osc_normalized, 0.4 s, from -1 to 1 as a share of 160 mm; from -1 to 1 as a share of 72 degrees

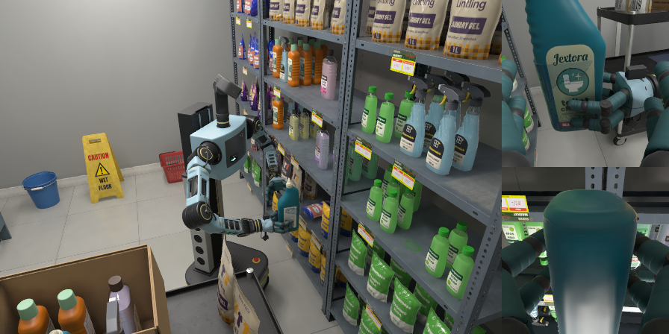R 429 -90 781, 77 64 0, -64 77 0, 50, tips 19 -31 130, 19 35 131, -19 34 131, -19 -32 131. L 360 -19 867, 52 -85 -2, -85 -52 -6, 112, tips 19 66 131, 19 -66 131, -19 -66 131, -19 66 131. Camera 918 -1348 1772, -42 78 -46, 89 46 -4

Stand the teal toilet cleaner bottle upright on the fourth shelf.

[-0.001, -0.003, 0.000, 0.000, 0.000, 0.000, 0.37, 0.000, 0.000, 0.000, 0.000, 0.000, 0.000, 0.000, 0.000, 0.000, 0.000, 0.000, 0.000, 0.038, -0.016, -0.029, -0.019, 0.015, 0.042, -1.00, 0.000, 0.000, 0.000, 0.000, 0.000, 0.000, 0.000, 0.000, 0.000, 0.000, 0.000, 0.000]
